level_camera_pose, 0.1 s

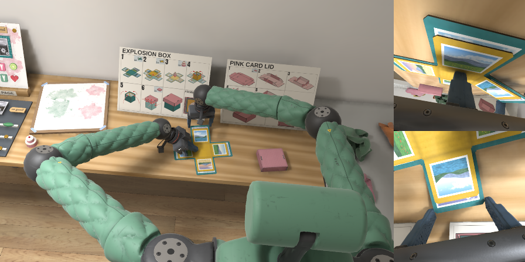R 93 1273 1153, -2 99 12, -99 0 -13, 87. L 72 1296 1027, 71 70 9, -12 0 99, 0. Base. Camera 1314, 5 75 66, 100 -6 0
R523818538498599512401500487087 L518824507571570509488500599000 B500500500

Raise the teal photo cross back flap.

R524812534499600508401500487085 L518826506570571509488500599000
